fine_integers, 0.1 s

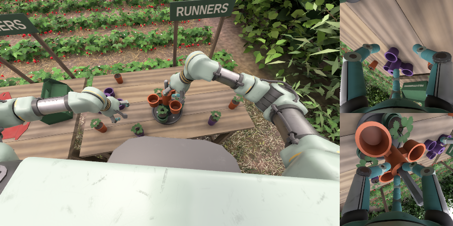R 501 34 209, 19 43 -88, 35 81 47, 30, tips 0 -23 147, 20 12 146, -19 13 146. L 425 308 130, 39 2 -92, -92 -5 -39, 81, tips 0 49 147, 42 -24 147, -42 -24 147. Base. Camera 89 6 716, 50 4 -87, 7 -100 0
50082,3390,20873,5961,28971,7152,3032,0,-2318,14653,1953,1249,14595,-1912,1298,14633,42453,30787,13048,-20532,19376,-3958,8132,0,4875,14673,4233,-2444,14652,-4186,-2422,14701,0,0,0

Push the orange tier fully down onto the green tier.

50004,3303,19566,6008,29127,6866,2927,0,-2327,14652,2028,947,14636,-2031,863,14729,42552,30799,12995,-20546,19388,-3945,8143,0,4888,14673,4213,-2439,14667,-4213,-2448,14703,-3,0,2
